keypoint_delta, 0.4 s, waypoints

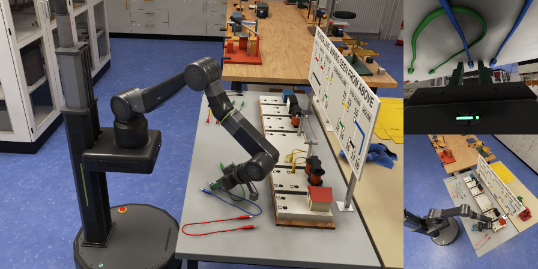R 70 839 1133, -58 67 47, -63 0 -78, 30. Base. Camera 854, 1 49 87, 100 -2 0

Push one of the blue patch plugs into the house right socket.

R500501499481500478518500524
